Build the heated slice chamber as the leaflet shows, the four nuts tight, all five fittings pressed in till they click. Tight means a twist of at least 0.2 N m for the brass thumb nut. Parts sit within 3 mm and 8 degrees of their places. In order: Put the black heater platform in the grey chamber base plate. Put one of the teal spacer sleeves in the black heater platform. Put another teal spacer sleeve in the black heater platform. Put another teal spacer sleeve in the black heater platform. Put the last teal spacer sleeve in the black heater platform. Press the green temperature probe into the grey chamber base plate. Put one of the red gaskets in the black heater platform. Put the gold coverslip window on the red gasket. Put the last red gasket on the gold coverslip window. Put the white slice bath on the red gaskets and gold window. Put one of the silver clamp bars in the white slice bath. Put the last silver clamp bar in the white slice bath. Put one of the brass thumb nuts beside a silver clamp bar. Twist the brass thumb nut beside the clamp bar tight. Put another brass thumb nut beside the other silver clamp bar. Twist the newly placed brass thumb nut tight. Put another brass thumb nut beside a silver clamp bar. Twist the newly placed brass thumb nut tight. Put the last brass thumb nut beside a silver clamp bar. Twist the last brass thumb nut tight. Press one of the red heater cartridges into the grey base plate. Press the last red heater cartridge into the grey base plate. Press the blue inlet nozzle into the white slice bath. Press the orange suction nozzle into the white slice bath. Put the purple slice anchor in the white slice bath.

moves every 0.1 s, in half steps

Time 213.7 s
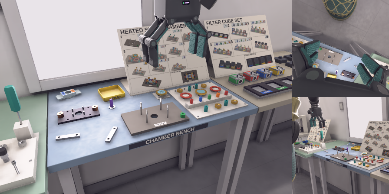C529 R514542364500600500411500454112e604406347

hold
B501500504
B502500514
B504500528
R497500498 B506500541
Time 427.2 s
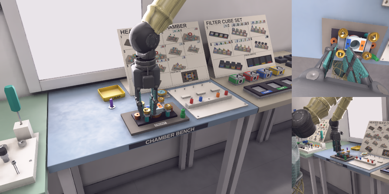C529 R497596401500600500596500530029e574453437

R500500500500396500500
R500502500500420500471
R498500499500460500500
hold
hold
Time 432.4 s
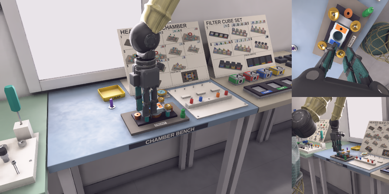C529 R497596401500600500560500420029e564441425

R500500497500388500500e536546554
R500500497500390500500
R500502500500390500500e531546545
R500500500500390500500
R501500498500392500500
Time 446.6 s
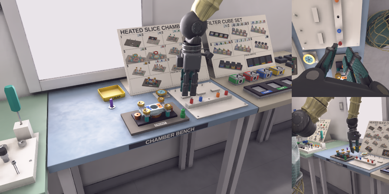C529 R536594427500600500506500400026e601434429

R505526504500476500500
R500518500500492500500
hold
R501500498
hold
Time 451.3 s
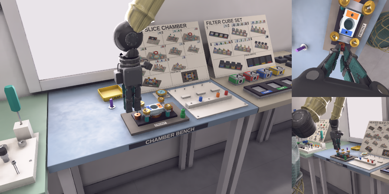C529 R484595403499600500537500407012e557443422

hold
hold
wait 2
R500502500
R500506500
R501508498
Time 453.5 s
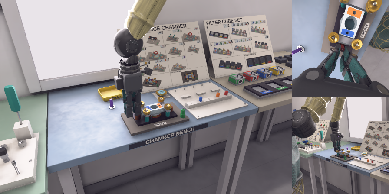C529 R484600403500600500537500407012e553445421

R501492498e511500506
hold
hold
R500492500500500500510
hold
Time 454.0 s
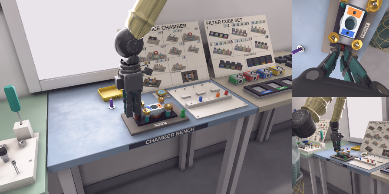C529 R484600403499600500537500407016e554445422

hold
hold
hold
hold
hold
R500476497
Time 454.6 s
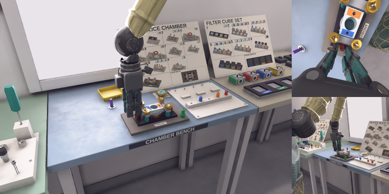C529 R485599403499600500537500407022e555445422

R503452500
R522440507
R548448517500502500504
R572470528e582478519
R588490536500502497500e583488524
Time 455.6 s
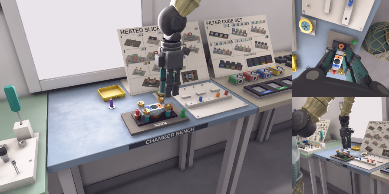C529 R520588418499600500535500406026e594436429

R597504541
R597504538501502498500
R597504538501502498500
R597504541501502498500e593502495
R597504541e572490483
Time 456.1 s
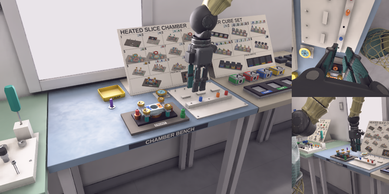C529 R546589429499600500533500406026e620436430

R599504540500502497500e527462460
R597502541e492444448
R595500541502502497500e487450452
R594502539502504497500e488462460
R587508538e485474473
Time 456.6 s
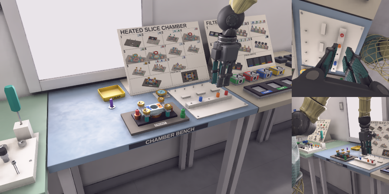C529 R572590440499600500531500405026e624426420

R572516534501502498500e480484487
R547524522e460494502
R524528511e444502509
R508524506
R503516502
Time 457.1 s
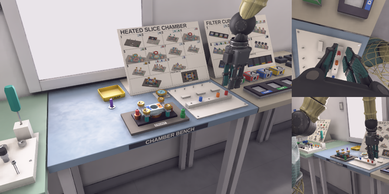C529 R583596445500600500530500405026e617426420

R501506498
hold
R498500499
hold
R500500500
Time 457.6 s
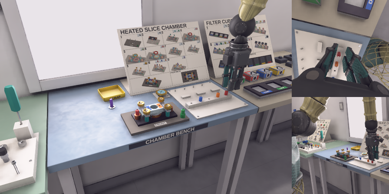C529 R583597445500600500530500405026e615426421

hold
R498506499502500501500
R498522499
R500530500
R499526502
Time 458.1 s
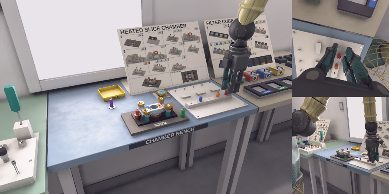C529 R583601445500600500530501405026e610428423

R500514500
R500504497
hold
hold
R500500500500500500474
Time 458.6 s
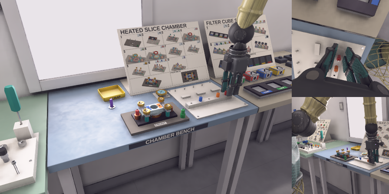C529 R583603445500600501530501405026e608429425

hold
hold
hold
hold
hold
R500484500
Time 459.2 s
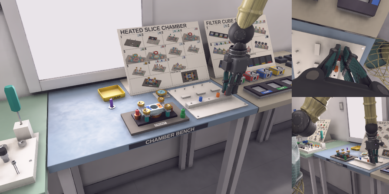C529 R583604445500600501530501405011e608430425

R498468499
R495456496
R488452493
R461458482
R435470472500498500500
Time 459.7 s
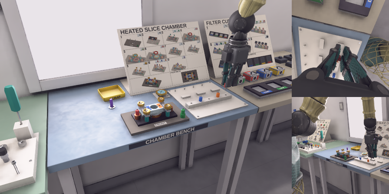C529 R579593444499600501530501405011e615423417

R420482465
R416488464500496500500
R419492464
R419492464499498502500
R416492464
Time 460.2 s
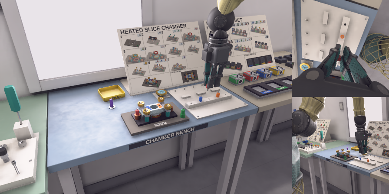C529 R558590434500600501533501405011e596420412

R416492464499498502500
R417492463499496502500
R417492463e458502492
R419494464499498502500e458504492
R419496467499498502500
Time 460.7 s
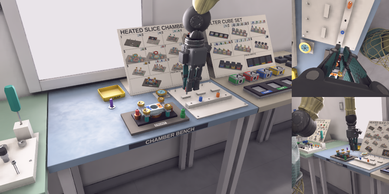C529 R538588425500600501535501406011e581420408

R422504467499498502500
R432514470
R458528482499498502500
R485534493
R498530499
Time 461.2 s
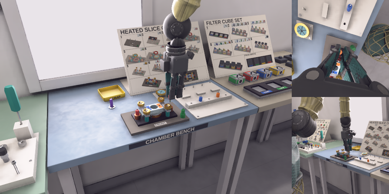C529 R522593418500600500536500407011e567424407

R500518500
R500506500
R501502498
hold
hold
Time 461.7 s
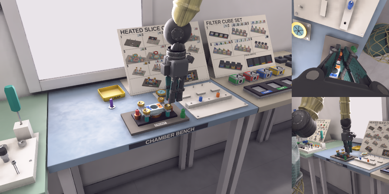C529 R522596418500600500537500407011e565425408

R500502500
R501506498
R501510498
R498510499
R498512499
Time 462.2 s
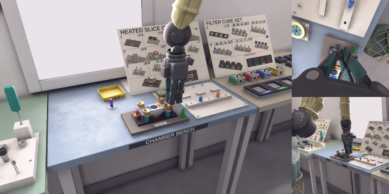C529 R522598418500600500537500407011e563427408

R500512500
R500508500
hold
hold
hold
R500506500
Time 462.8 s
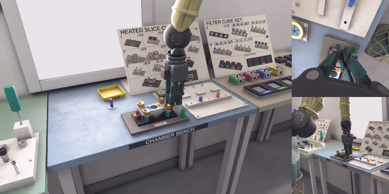C529 R522599418500600500536500407011e561428408

R500514500
R500516500
R500516500
R500516500501500498500
hold
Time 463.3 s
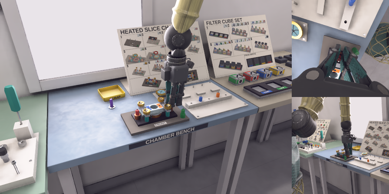C529 R522600418499600500537500407011e560429409

hold
R500504500
R500496500
R500494500
hold
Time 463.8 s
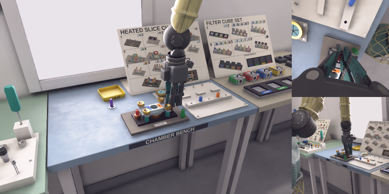C529 R522600418500600500537500407011e560428408

hold
R500494500500500500510
hold
hold
hold
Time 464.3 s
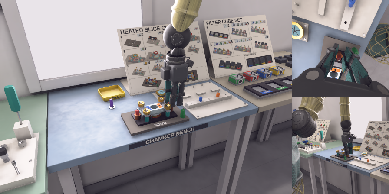C529 R522599418500600500537500407022e560428408

hold
hold
hold
R501474498
R503452500500500500503
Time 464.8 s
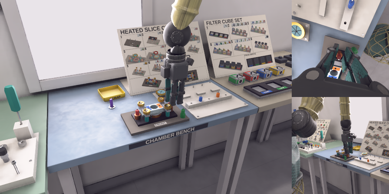C529 R522596418500600500537500407021e562427407

R516442505
R534450514500502500500
R551470525500504500500
R565492531498504499500
R571504533498504499500
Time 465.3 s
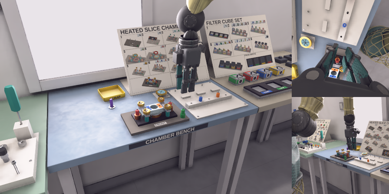C529 R534588424500600500534500406025e580420408

R572508534500506500500
R571512533
R562518531501504498500
R544528522501504498500
R523532513
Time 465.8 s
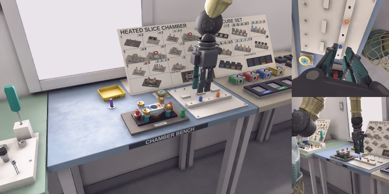C529 R550593432499600500531500405024e589422414

R508526503
R500516500
hold
hold
hold
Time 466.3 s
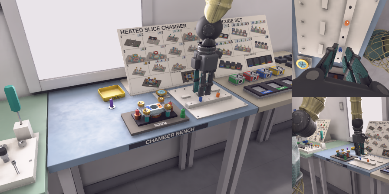C529 R550596432500600500531500405024e585424415

R500516500
R500532500
R500532500
R500520500
R500508497
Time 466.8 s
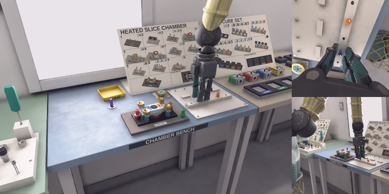C529 R550602432500600500530500405024e579428418

hold
hold
R500500500500502500475
hold
hold
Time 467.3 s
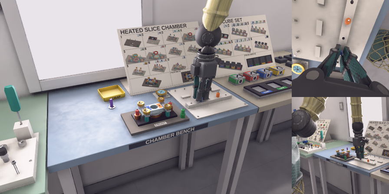C529 R550602432500600500530500405007e578428417

hold
hold
hold
R500484500
R500468500
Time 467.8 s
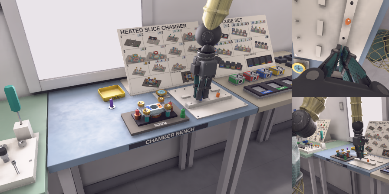C529 R550600432500600500530500405006e579427417

R497454498500498500500e550472486
R492448494e552470482
R473444486500498500500e540470475
R452446477500496500500e521474470
R432462470e487484474
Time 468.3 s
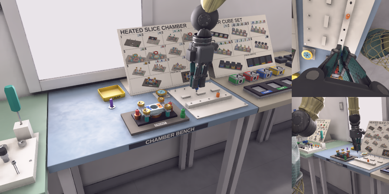C529 R543587429500600501532501405006e589419411

R420480465500498500500e461496482
R416492464500498500500
R417496463
R418496461499498502500
R417496463499496502500
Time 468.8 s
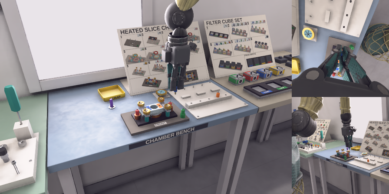C529 R523585420500600501533501406006e575419405

R416496464
R417498463499498502500
R422502464499498502500
R431508468499496502500
R453520478
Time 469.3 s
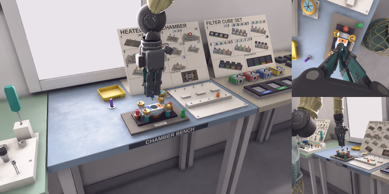C529 R500586410500600500536500407006e561422401

R476530489
R491526495
R497516500
R502508501
hold
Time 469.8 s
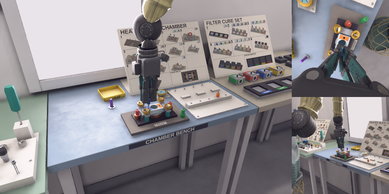C529 R498591409500600500537500407006e554426401

hold
hold
R500502497
R498506499
R500508500
R500510500
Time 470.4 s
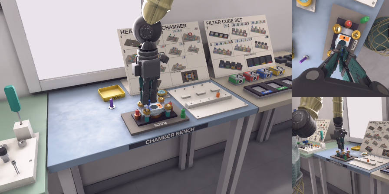C529 R498592409500600500537500407006e553427401

R501512498
R500514500
hold
hold
hold
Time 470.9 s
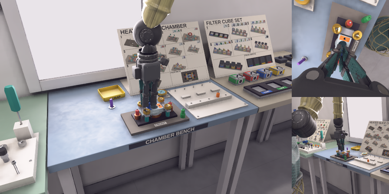C529 R498594409500600500537500407006e551428402

R500500497
hold
R500506500
R500512500
R500514500
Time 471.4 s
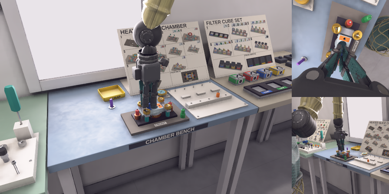C529 R498595409500600500537500407006e551429402

R500518500
R500518500
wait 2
R500506500
R500496500
R501494498
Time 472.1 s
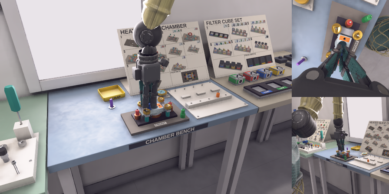C529 R498595409499600500537500407006e551429402

hold
hold
R498494499501500498511
hold
hold
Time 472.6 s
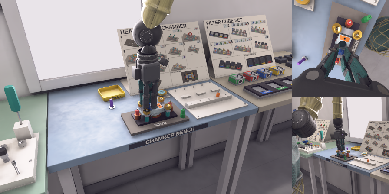C529 R498594409500600501537501407017e550428401

hold
hold
hold
hold
R501476498
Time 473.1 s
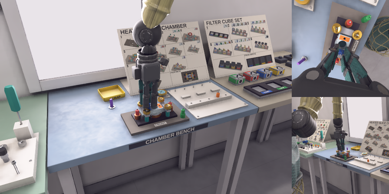C529 R498594409500600500537500407017e550428401

R506452502
R530446511
R554458522498502499507
R572480531
R581498536500502500500
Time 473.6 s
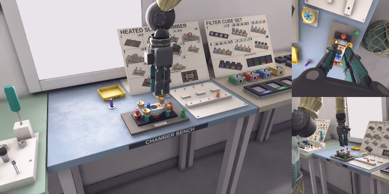C529 R511584414500600500536500407024e566421402

R585506534500502500500
R585506534e558496523
R586508537501502498500e558498523
R587508538e555498518
R586508537501502498500e553496514
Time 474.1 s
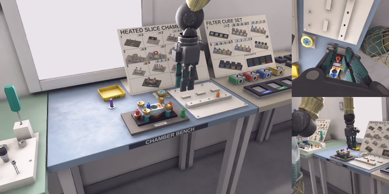C529 R534586424500600500534500406024e583420409

R585506534500504500500e553498514
R584506536e556498513
R586508537501502498500e556500513
R586508537
R584508536501502498500
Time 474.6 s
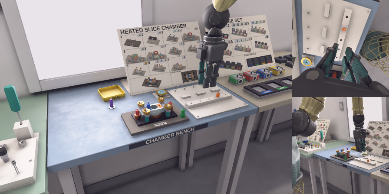C529 R556588434499600500532500405024e600420413

R578512533
R568520530501502498500
R547528522
R524530511501502498500
R508524503
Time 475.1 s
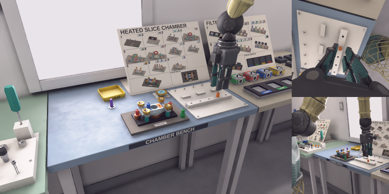C529 R570595440499600500530500405024e607423418

R502516501
R500506500501500498500
hold
hold
R498516499
